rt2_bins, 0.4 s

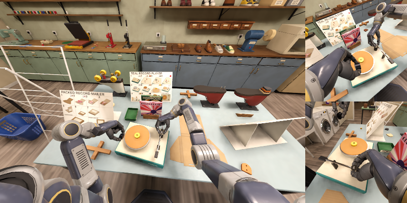R 475 -23 125, -57 10 -82, 16 99 0, 16, tips 15 30 125, 24 61 126, 6 61 125, -10 43 56, -22 42 51. L 364 194 238, -10 -41 -91, -97 23 1, 9, tips 15 -31 124, 15 -65 125, 7 -45 63, -10 -43 55, -22 -42 50. Base. Camera 116 7 737, 72 6 -69, 8 -100 0

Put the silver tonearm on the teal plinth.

0 128 128 123 128 128 128 252 127 128 127 128 128 128 128 128 128 128 128 128 128 128 128 128 128 128 128 128 128 255 128 128 128 128 128 128 128 128 128 128 128 128 128 128 128 128 128 128
